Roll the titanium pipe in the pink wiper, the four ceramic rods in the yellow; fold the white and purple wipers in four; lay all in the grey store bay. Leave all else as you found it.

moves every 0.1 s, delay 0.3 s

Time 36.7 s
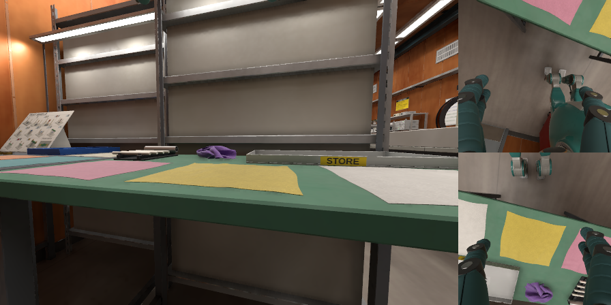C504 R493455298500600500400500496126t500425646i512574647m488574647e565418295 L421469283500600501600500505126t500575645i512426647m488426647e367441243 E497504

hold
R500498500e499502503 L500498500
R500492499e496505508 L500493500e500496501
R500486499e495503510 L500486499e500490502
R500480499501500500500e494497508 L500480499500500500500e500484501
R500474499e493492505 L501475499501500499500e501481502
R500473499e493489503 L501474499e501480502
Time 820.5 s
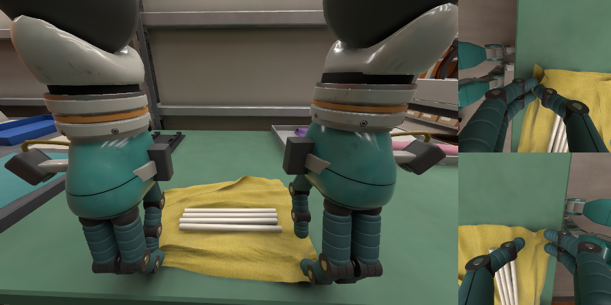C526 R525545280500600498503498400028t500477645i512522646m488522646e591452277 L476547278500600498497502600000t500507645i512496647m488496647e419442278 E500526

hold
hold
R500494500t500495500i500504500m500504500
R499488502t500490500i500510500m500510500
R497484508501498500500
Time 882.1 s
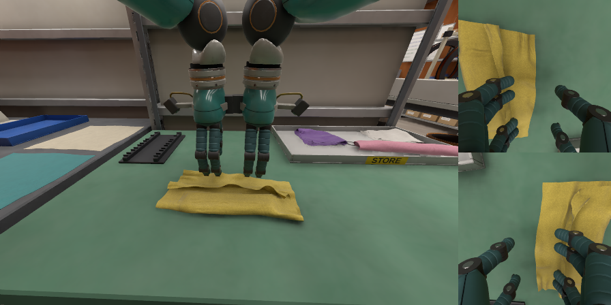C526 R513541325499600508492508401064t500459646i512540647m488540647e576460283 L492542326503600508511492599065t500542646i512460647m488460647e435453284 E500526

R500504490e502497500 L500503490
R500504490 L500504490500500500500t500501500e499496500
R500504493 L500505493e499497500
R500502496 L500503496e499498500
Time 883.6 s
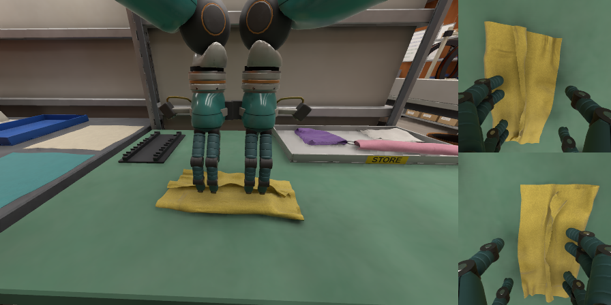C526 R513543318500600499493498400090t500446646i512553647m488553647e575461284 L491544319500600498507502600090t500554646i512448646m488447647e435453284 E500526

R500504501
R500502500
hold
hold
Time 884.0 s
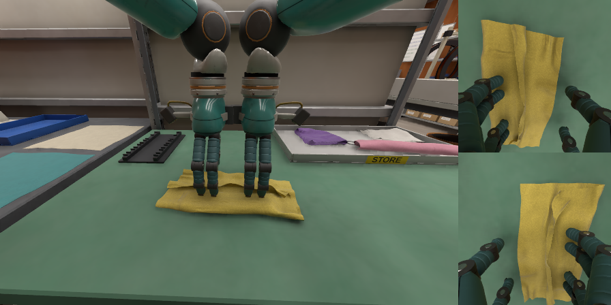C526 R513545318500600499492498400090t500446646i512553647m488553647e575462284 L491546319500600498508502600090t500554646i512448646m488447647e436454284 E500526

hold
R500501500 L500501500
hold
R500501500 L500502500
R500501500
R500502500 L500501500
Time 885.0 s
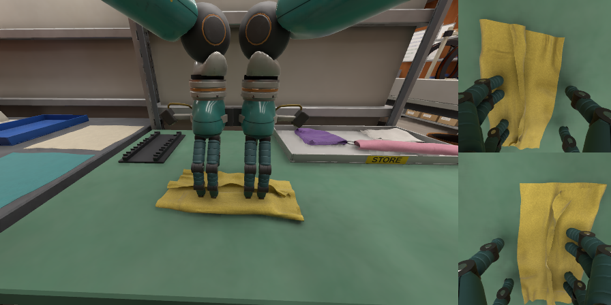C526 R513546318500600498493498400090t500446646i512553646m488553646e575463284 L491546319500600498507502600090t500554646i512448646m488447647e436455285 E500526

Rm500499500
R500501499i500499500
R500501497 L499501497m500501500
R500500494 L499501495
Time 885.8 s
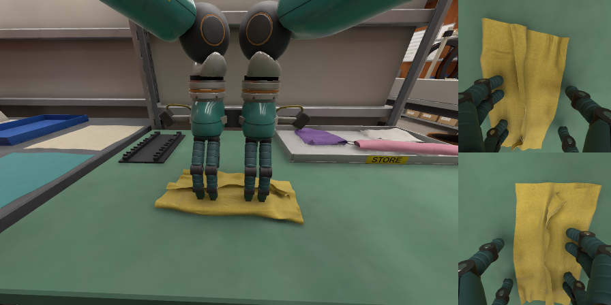C526 R513546316500600498493498400090t500446646i512553646m488553646e575463284 L491547317500600498507502600090t500554646i512447646m488447647e435455285 E500526

R500501492 L499500493
R499501492 L499501493
R499502492 L500501493m500499500
R499502493i500501500m500501500 L500502494
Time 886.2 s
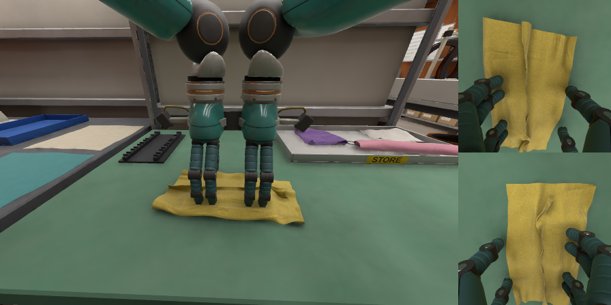C526 R513546313500600499492499400090t500446646i512553646m488553646e576462284 L491547314500600498508502600089t500554646i512447646m488448647e434453284 E500526

L499501496
Lm500499500
R500500500
Li500499501
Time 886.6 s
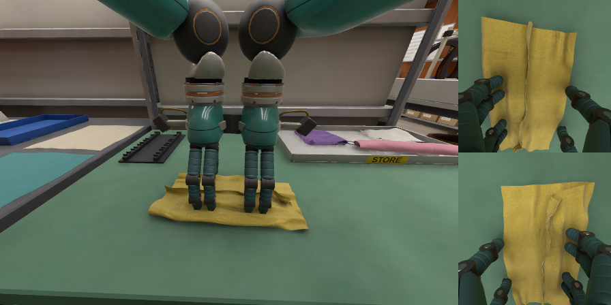C526 R512547310500600498493498400089t500446646i512553646m488552646e577462284 L490547312500600498508502600090t500554646i512447646m488448647e433453284 E500526

hold
Lm500499500
R500498500 L500499500
R500495500 L500496500
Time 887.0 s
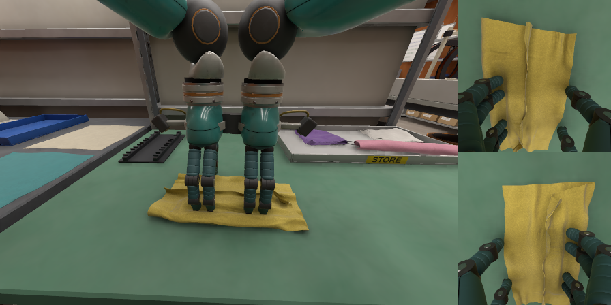C526 R512547310500600498493498400090t500446646i512553646m488553646e577462284 L490547311500600498507502600090t500554646i512447647m488447647e433452284 E500526

R500492500 L500492500
R500491500 L501490500i500500499
R500490500 L501490500
R500490500 L500491500
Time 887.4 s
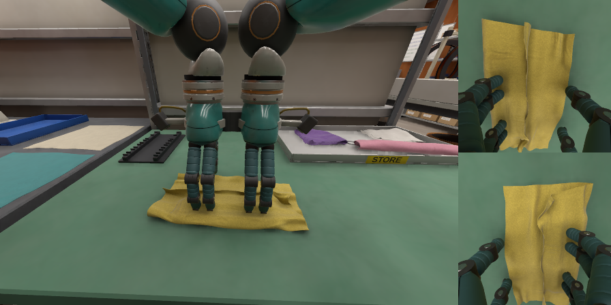C526 R512545310500600498493498400090t500446646i512553646m488553646e577461283 L490546311500600498508502600090t500554646i512447647m488447647e433452284 E500526

R500492500 L500493500
R500495500 L500495500
hold
L500499500
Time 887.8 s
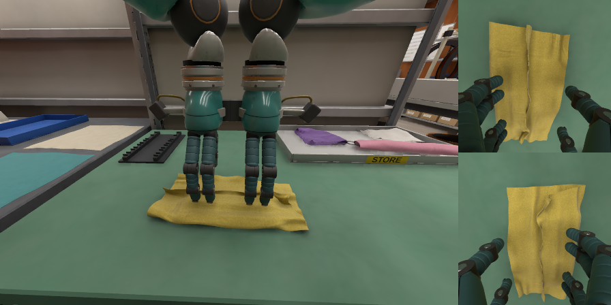C526 R512541310500600499492499400090t500446646i512553646m488553646e578459283 L490542311500600498507502600090t500554646i512447646m488447647e432449283 E500526

hold
R500500500
Rt500504499i500495500m500495500 Lt500496500i500505500m500504500
R502501501500501499500t500512499i500488500m500488500 L497501502t500488500i500513500m500512500
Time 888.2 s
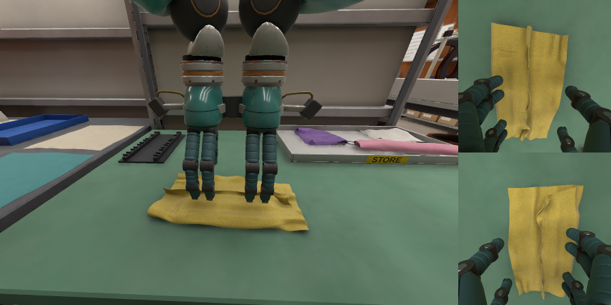C526 R512540310500600499493499400090t500446646i512553646m488553646e578458283 L490541311500600498508502600090t500554646i512447646m488447647e432449283 E500526

R505501502t500511500i500488500m500488500 L495502504i500513500
R508502503500502500500t500508500i500488500m500488500 L492502507500499500500i500513500m500512500
R510503504499503500500t500505500i500488500m500488500 L490502508t500496500i500512500m500512500
R510503504499504500500t500504500i500488500m500488500 L490502509t500496500i500512500m500512500
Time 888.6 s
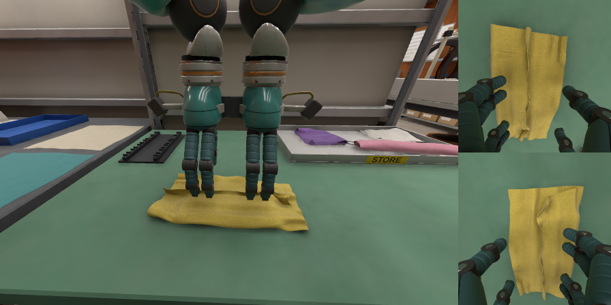C526 R513541310501600499492499400072t500455645i512544646m488544646e578458283 L489541312500600498507502600072t500545646i512457646m488455647e431449283 E500526

R510502504500504500500t500506500i500488500m500488500 L490503509500499500500t500495500i500512500m500512500
R510502504501504500500t500511500i500488500m500488500e506497497 L490503508t500489500i500512500m500512500
R510503504500503500500t500512500i500488500m500488500 L490502508t500488500i500512500m500512500
R508501504500502500500t500512500i500490500m500490500 L492501507t500488500i500506500m500511500
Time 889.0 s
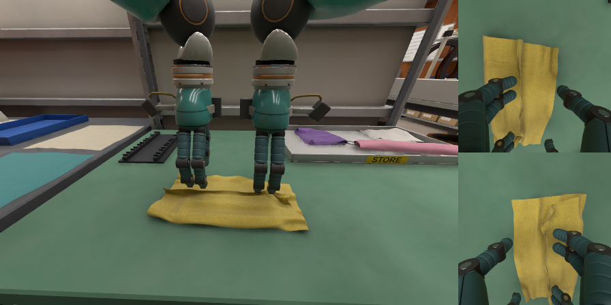C526 R517542312500600498487498401056t500460645i512533647m488532647e581459282 L485542316500600498506502600056t500541646i512468646m488467647e429450283 E500526

R506502502500502500500t500512500i500495500m500495500 L494502504t500488500i500505500m500506500
R503501501t500503500i500499500m500499500 L497501502t500496500i500501500m500501500
Rt500508498i500493498m500493498 Lt500492497i500508498m500507497
Rt500503500i500498500m500498500 Lt500496500i500502500m500502500
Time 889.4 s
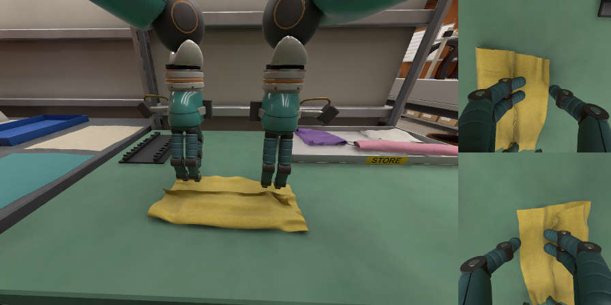C526 R521543313500600498483498402030t500473645i512520647m488520647e583459281 L482543319500600498506502600031t500528646i512480646m488480647e427452283 E500526

Rt500507498i500495499m500495499 Lt500493498i500504499m500505499
Rt500516494i500489496m500489496 Lt500485494i500510496m500511496
Rt500501500i500499500m500499500 Lt500500501i500500501m500501500
Rt500506499i500496499m500496499 Lt500495499i500505499m500504499
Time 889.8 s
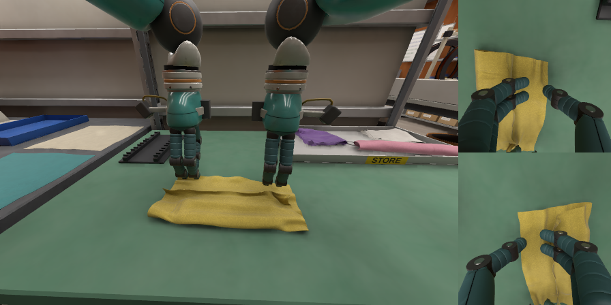C526 R521543313500600498482498402019t500480645i512516646m488516646e584459281 L481543319500600498506502600019t500520645i512484646m488484646e427452283 E500526

Rt500493504i500507503m500507503 Lt500507504i500494503m500493503
Lt500504502m500494502
hold
hold
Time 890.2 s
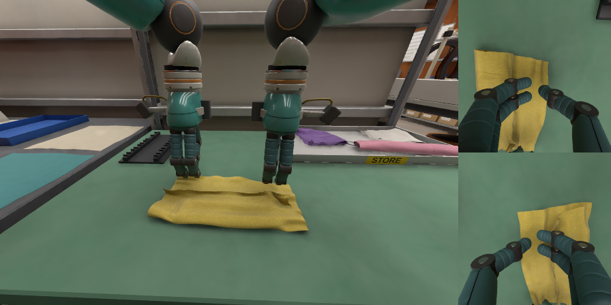C526 R521543313500600498482498402007t500487643i512511645m488511645e584459281 L481543319500600498506502600008t500513643i512488645m488489645e427452283 E500526

hold
Li500499500
hold
hold
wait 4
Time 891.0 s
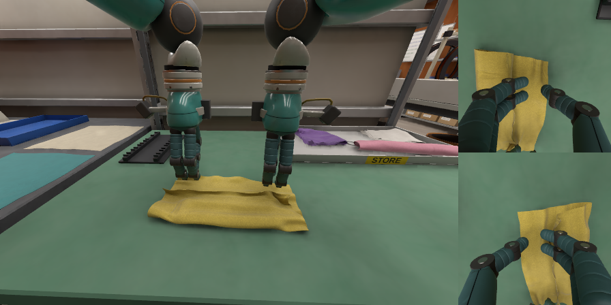C526 R521543313500600498482498402017t500483646i512516647m488516647e584459281 L481543319500600498506502600018t500518645i512483647m488483647e427452283 E500526

R500502500 L500502500
R500504501 L500504500
R500506501 L500506500
R500507500 L500507500
R500507500 L500508500
R500507501 L500507500
R500506501 L500506500
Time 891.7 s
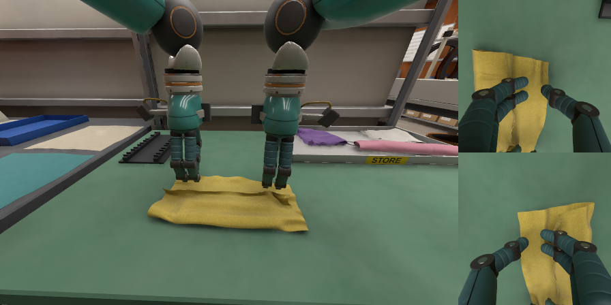C526 R521544313500600498482498402017t500482646i512516647m488516647e583460281 L481545319500600498506502600018t500518645i512483647m488483647e427453283 E500526

R500504500 L500504500
L500502500
hold
hold
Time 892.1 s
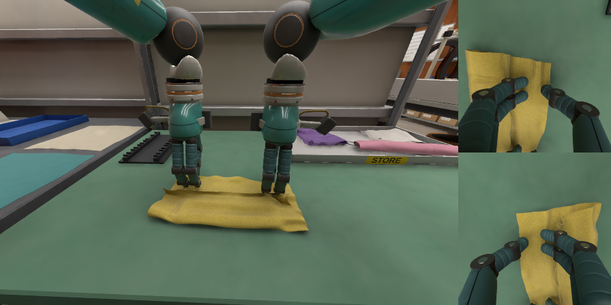C526 R521547314500600498482498402017t500482646i512516647m488516647e583462282 L481548319500600498506502600018t500518645i512483647m488483647e428455283 E500526

R500501500 L500501500
R500502500 L500502500
R500503500 L500503500
R500503500 L500503500
R500503499t500499500 L500504499
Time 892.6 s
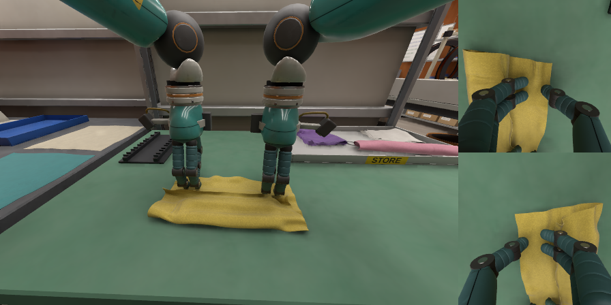C526 R521548314500600498482498402017t500482646i512516647m488516647e583462282 L481549319500600498506502600018t500518645i512483647m488483647e428455283 E500526

R500503499
hold
R500503500i500501500m500501500
Lt500501501
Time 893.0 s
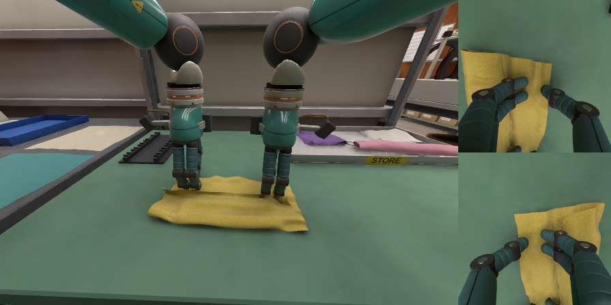C526 R521549314500600499482499402017t500482645i512516647m488516647e583463282 L481549319500600499506501600017t500517645i512483647m488483647e428455283 E500526

hold
Rt500499501
Rt500504500i500496500m500496500 Lt500496501i500505500m500505500
R500502499 L500503499t500496500
Ri500495500m500495500 L500502498t500495500i500505500m500505500
R500502499t500503501i500495500m500495500 L499502498t500495500i500505500m500505500
Rt500503501i500496500m500496500 L499502498i500505500m500505500
R500502499t500503501i500496500m500496500 Lt500496501i500505500m500505500
